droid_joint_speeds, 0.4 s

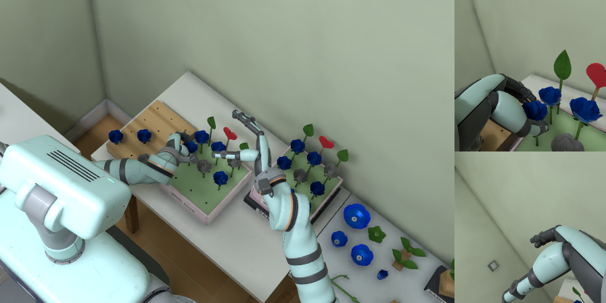R joints 42 59 -14 130 -99 40 -110, 371 -67 591, -24 96 -10, 96 26 12, 81, tips 13 -10 103, 18 89 104, 3 90 105. L joints 20 15 -41 102 5 -101 151, 489 109 166, 58 -29 -76, -50 -87 -4, 35, tips 12 -13 105, 17 -62 106, 3 -60 105. Torso joints 380. Base. Camera -125 -348 1537, 43 23 -87, 63 -77 10

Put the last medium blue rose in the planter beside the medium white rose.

[0.00, 0.00, 0.00, 0.00, 0.00, 0.00, 0.00, 0.00, 0.000, 0.000, 0.000, 0.000, 0.000, 0.000, 0.000, 0.000, 0.000, -0.08, -0.03, -0.01, -0.16, -0.23, 0.26, -0.01, 0.59, 0.000, 0.000, 0.000, 0.000, 0.000, 0.000, 0.000, 0.000, 0.000, 0.001, 0.000, 0.000, 0.000]
